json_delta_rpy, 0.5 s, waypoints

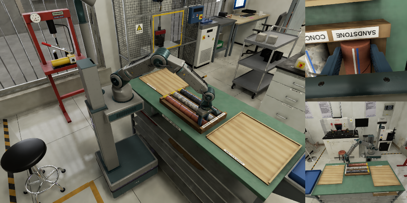R 404 -502 53, 0 0 -100, -100 -7 0, 49. Base. Camera -337 -1059 886, 42 68 -60, 84 -54 -1

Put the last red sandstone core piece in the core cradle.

{"arm": {"position": {"x": -1.0, "y": -0.8, "z": -4.4}, "grip": 0.55}}
